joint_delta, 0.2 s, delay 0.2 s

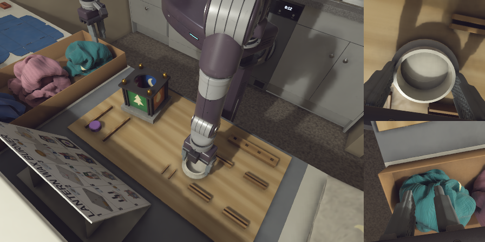R joints 13 28 20 115 0 17 56, 383 -262 207, 0 0 -100, 94 35 0, 30. L joints 34 49 38 94 -11 -1 -3, 317 361 41, -1 -1 -100, -34 94 0, 82. Torso joints 817. Base. Camera 595 617 720, -39 -50 -78, -83 56 6

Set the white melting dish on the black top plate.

R500500500500500500499500 L493474496529502501505494 B500500500
